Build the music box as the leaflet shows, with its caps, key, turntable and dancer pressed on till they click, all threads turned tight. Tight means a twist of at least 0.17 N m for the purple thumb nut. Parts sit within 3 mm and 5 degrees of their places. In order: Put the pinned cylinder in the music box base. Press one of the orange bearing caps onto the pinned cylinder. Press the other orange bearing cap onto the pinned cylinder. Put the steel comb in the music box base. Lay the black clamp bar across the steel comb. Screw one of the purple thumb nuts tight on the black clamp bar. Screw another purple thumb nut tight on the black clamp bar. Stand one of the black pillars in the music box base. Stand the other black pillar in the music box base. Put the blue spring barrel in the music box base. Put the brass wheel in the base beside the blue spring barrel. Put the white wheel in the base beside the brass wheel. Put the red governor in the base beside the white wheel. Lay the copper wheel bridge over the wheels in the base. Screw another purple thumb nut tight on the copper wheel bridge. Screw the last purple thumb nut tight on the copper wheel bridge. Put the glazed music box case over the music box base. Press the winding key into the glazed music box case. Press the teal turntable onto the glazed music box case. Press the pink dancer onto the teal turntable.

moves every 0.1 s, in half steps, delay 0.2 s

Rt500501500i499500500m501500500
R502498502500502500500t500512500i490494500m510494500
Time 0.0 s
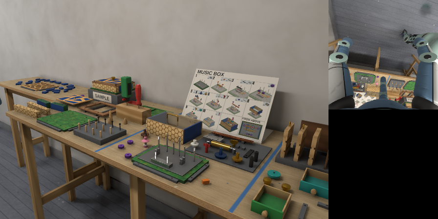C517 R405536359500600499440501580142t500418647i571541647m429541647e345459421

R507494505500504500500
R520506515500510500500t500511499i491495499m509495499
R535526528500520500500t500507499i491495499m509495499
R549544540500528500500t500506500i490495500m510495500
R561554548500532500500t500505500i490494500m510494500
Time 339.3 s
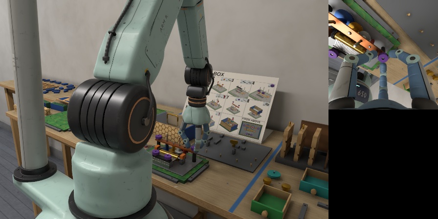C517 R529597453500600500597500475031t500476646i521512647m480512646e507462408

R500500500500386500500
R500500500500384500500
R500500500500386500500
R502500500500386500500
R500500500500384500500
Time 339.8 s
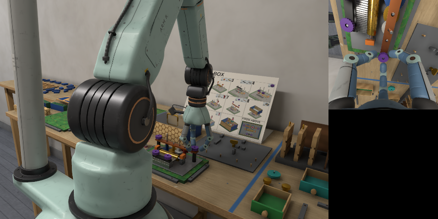C517 R529597453500600501569500572032t500476646i521512647m480512646e507462408

R500500500500386500500
R500500500500386500500
R500500500500386500500
R500500500500386500500
R500500500500384500500
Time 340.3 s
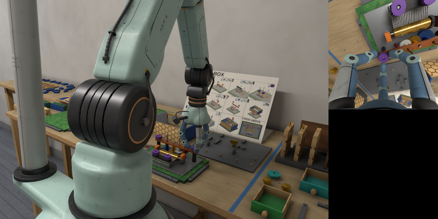C517 R529597453500600501470500595032t500476646i521512647m480512646e507462408

R500500500500386500500
R500500500500384500500
R500500500500384500500
R500500502502384500500
R500500502502384500500
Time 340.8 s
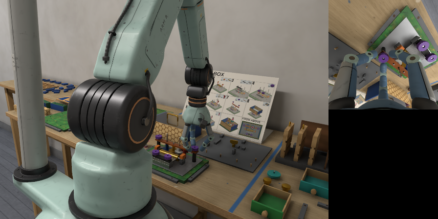C517 R529597453500600500402500519032t500476646i521512647m480512646e507462408

R500502500500386500500
R500502500500410500500
R500500500500456500500
hold
hold
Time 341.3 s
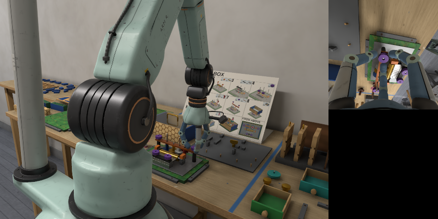C517 R529597453500600501419500441032t500476646i521512647m480512646e507463409

hold
hold
hold
R500502500
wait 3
Rt500505500i495497500m504498500
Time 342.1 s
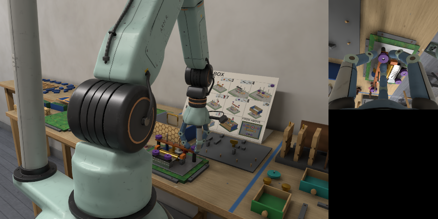C517 R529597453500600501420500440032t500476646i521512647m480512646e507463409

R500500500500502500500
Rt500505500m504498500
R500500500500502500500t500505500i495497500m504497500
R500500500500502500500t500505500i499500499m500499500
R500500500500510500500t500504498i494497497m505497498
R500500500500550500500t500512494i483490490m516491491
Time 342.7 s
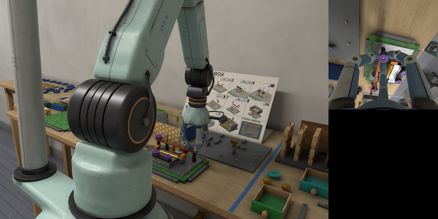C517 R529597453500600501419500441022t500482647i517509648m483510647e507463409

R500500500500592500500t500520488i473485482m526485483
R500500500500612500500t500522487i470484479m527484480
R500500500500616500500
R500498500500616500500m526484481
R500498500498614500500i470486480
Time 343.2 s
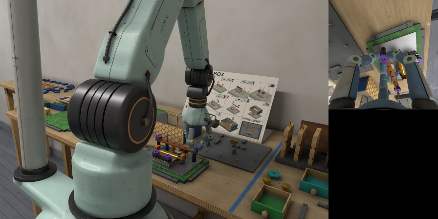C517 R529597453500600501400500505018t500484646i516508646m485509646e507463409

R500498502500614500500
R500498502500614500500
R500498502500616500500
R500498502500616500500
R500498502500618500500
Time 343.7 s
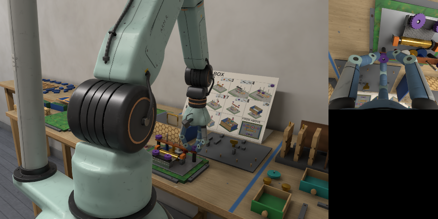C517 R529597453500600501456500590018t500484646i516508646m485509646e507463409

R500498502500616500500
R500498502500616500500
R502498502500616500500
R502498500500616500500
R502498500500616500500i470488480m526485482
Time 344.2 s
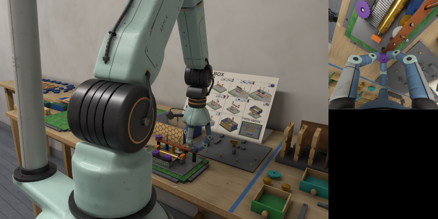C517 R529597453500600500559500581018t500484646i516507646m485509646e507463409

R502498500500618500500
R502498502500616500500
R502498502500618500500i468490480m524482482
R502498500500610500500i468492480m522478482
R502498498500570500500i468496481m520475482
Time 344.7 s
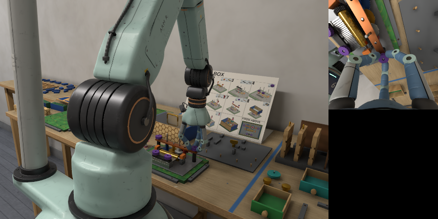C517 R529597453500600501599500487018t500484646i517504646m489514645e507463409

R500498496500526500500i470500483m518471481
Ri472503485m517469482
Ri472504485m516468481
Rt501520488i472505485m516467481
Rt501520488i472506485m515466480
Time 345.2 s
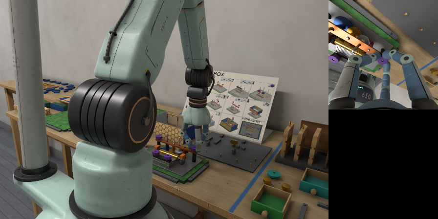C517 R529598454500600501585501447016t500484645i512499644m490517645e507463409

R497498494498506500500t501520488i472507485m515465480
R497498494498536500500t501521488i472508486m515464480
R497498492500562500500
R497498492500550500500t501520488i472509486m516464479
R495498493
hold
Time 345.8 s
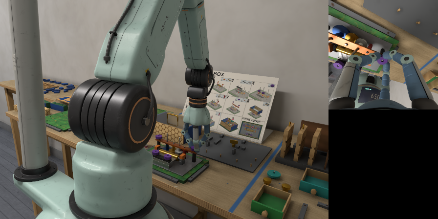C517 R530598454500600501570501429016t500484645i512501644m489516645e507463409

hold
R494498497500538500500t501522488i490489493
R498500500500568500500t501523488i496478491m519473481
R504500499500550502500i501483497m520504492
R505498495500520502500t500519490
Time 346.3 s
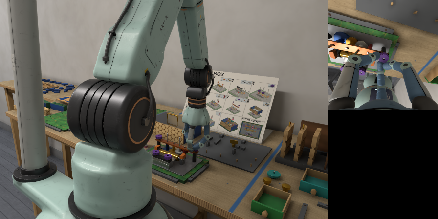C517 R528597453500600501555501417013t500485644i488511634m490490638e507463409

Rm520504492
Rt500521489i495490495m521503491
Rt500522488i493489494m522501490
Rt500523487i492488493m523501489
Rt500524486i492488492m524500488
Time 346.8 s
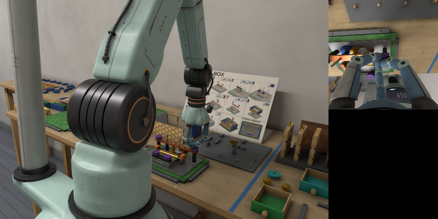C517 R528597454500600501534501406006t500487646i493503636m491491639e507463409

Ri492488491
Ri490491491m522497487
Rt500517490i497495496m517500491
Rt500502496i513504505m502508500
Rt500490500i525511509m489515505
Rt500489500i526511509m485517506
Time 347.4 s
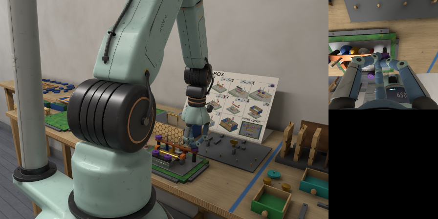C517 R528597454500600501534501406007t500487647i492503637m491490640e507463409

Ri526511509
Ri526510509m490514505
Ri528510509m498510502
R504508500500494500500i529510509m501506500
R504508500500464500500i529511509m503502500
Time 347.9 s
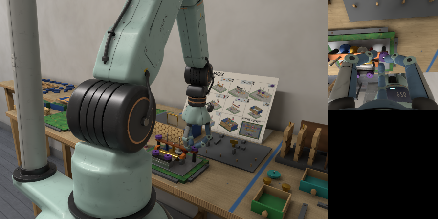C517 R528596453500600501534501406024t500476646i508508640m477508647e507462408

R504508500500430500500i530511509
R502508500500412500500i526510508
R500500500500410500500i495498500
R500498498500410500500i484494497
R500500498500410500500i483494497
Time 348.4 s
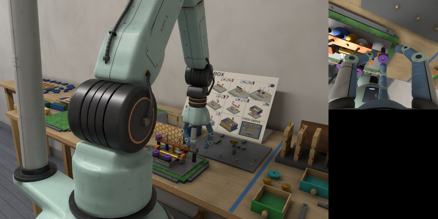C517 R529597453500600501576501435045t500476646i539519650m479512647e507463408

R500502500500410500500
R500502500500416500500
R500502500500444500500
R500502500500478500500
hold
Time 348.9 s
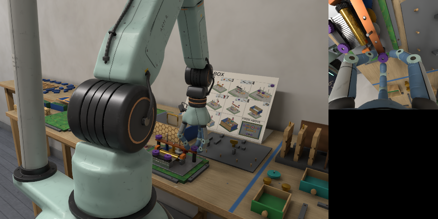C517 R529597453500600501600500508033t500476646i521512647m479512647e507463409

hold
R500500500500500500500t500504500i495497500m505497500
Rt500505500
Ri495497500m505497500
Rt500505500i495497500m505497500
Rt500502500i495497499m501500499
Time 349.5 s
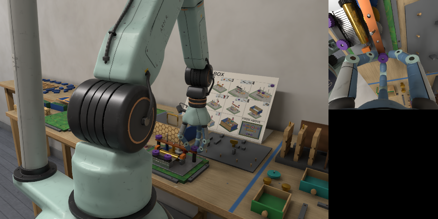C517 R529597453500600501599500513024t500480646i517510647m483510647e507463409

Rt500503498i495497497m506497497
R500500500t500512494i484491490m517490490
Rt500517491i479488486m523487486
R500498500500504500500t500516492m521487487
R500498500500536500500i480489488
R500498500500574500500
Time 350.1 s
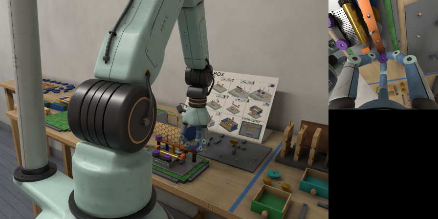C517 R529597453500600500599500512019t500482646i515508646m485509646e507463409

R500498500500594500500i479491488m519485487
R500498502500594500500t500518491i475492485m520483485
R498498500500564500500t500515493i478495489m516482488
R498498500500526500500t500517491i475496487m517477485
R498498498t500519490i473497485m519473482
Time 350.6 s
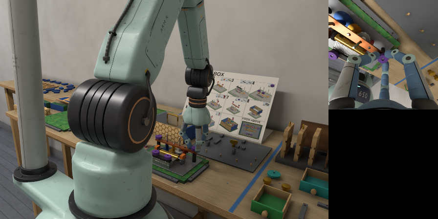C517 R529597453500600501585501447018t500483646i515503645m489514646e507463409

Rt500521488i471496483m521471479
R498498498500502500500i471497483
R498498498500532500500i471498483m520470479
R499498496500564500500i471499483m519469479
R497498496500552500500
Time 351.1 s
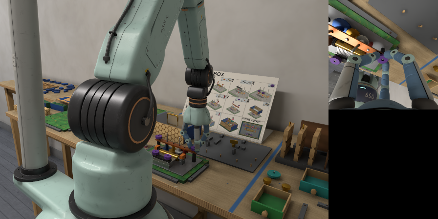C517 R529597453500600501580501440017t500483645i514502645m489515646e507463409

R495498495498520500500i473503485m517465478
Rt501521488i473505486
R493498495500502500500t501521488i473506487m516463479
R493498495
Rt501518490i479500489m518471481
